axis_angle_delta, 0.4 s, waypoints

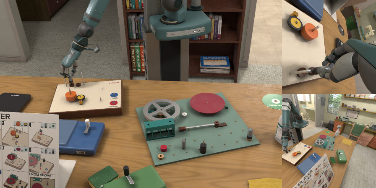R 258 -574 112, -21 -17 -96, 63 -78 0, 11, tips 16 33 125, 24 58 126, 6 60 125. Base. Camera 1677 -440 924, -81 12 -57, 19 98 -6

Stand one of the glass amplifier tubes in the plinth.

position: 0.1 0.1 -0.8; rotation: 0.36 -0.70 0.62 0.2; gripper: 0.0; thumb: -0.1 1.2 -0.4; index: -0.1 -0.5 -0.2; middle: 0.0 -0.8 -0.3
base: 0.0 0.0 0.0
